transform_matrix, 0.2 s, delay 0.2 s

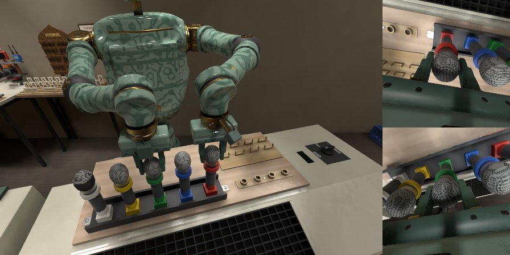R 568 -25 170, 0 0 -100, 6 100 0, 45. L 568 145 168, 0 0 -100, -6 -100 0, 45. Base. Camera 902 18 523, -80 17 -58, 23 97 -4
right matrix: -0.998 0.060 0.000 0.568 0.060 0.998 -0.002 -0.025 0.000 -0.002 -1.000 0.170; gripper: 0.045
left matrix: 0.998 -0.061 -0.003 0.568 -0.061 -0.998 0.002 0.145 -0.003 -0.002 -1.000 0.168; gripper: 0.045
base: 0.000 0.000 0.000

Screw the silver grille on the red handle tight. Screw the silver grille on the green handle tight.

right matrix: -0.782 0.624 -0.002 0.567 0.624 0.782 -0.003 -0.025 0.000 -0.003 -1.000 0.170; gripper: 0.035
left matrix: 0.780 -0.625 -0.005 0.567 -0.625 -0.780 -0.006 0.144 0.000 0.008 -1.000 0.168; gripper: 0.035
